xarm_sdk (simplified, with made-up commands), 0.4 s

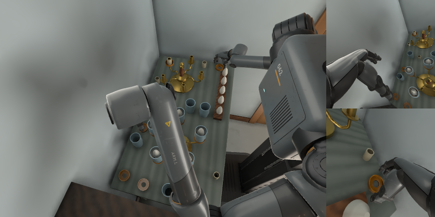R 156 -632 31, 0 0 -100, 55 -84 0, 76, tips 16 0 123, 28 93 125, 6 93 124, -13 40 67. L 559 48 524, 0 -1 -100, -62 78 -1, 96, tips 17 13 122, 29 -106 123, 6 -107 125, -13 -40 67. Base. Camera 394 319 1018, 12 -51 -86, -99 -9 -8
right.set_servo_cartesian([155.6, -632.2, 31.3, 179.9, 0.2, 33.4])
right.set_gripper_position(675)
right.move_thumb(16.3, 0.0, 123.4)
right.move_index(27.8, 92.5, 124.6)
right.move_middle(5.6, 93.1, 124.4)
right.move_ring(-13.1, 39.9, 66.6)
left.set_servo_cartesian([559.0, 48.2, 523.9, -179.6, 0.0, -141.5])
left.set_gripper_position(850)
left.move_thumb(16.9, 13.0, 121.8)
left.move_index(29.1, -106.0, 123.5)
left.move_middle(5.6, -106.9, 124.6)
left.move_ring(-13.1, -40.1, 67.0)
base.move(0.0, 0.0, 0.0)

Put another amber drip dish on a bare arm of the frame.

right.set_servo_cartesian([155.3, -631.2, 15.6, 180.0, 0.2, 33.4])
right.set_gripper_position(676)
right.move_thumb(16.4, 0.1, 123.5)
right.move_index(27.9, 92.7, 124.5)
right.move_middle(5.6, 93.3, 124.4)
right.move_ring(-13.3, 39.9, 66.7)
left.move_thumb(16.9, 12.7, 122.0)
left.move_ring(-12.9, -40.2, 66.9)
